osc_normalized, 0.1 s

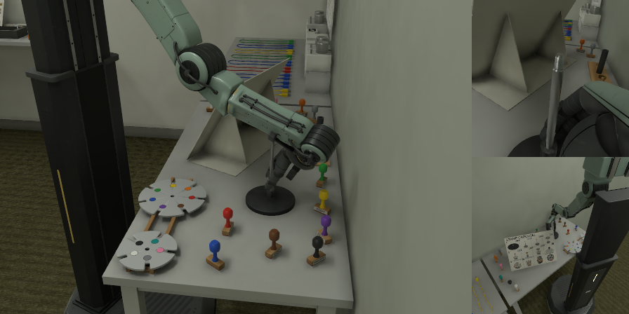R 489 87 74, -48 -12 -87, -25 97 1, 28, tips 19 33 149, 30 80 150, 8 80 150, -13 49 80. Base. Camera 956 -895 728, -45 76 -47, 86 51 0

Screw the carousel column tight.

[0.000, -0.001, 0.003, -0.007, 0.002, 0.090, 0.52, 0.000, 0.000, 0.000, 0.000, 0.000, 0.000, 0.000, 0.000, 0.000, 0.000, 0.000, 0.000, 0.000, 0.000, 0.000]
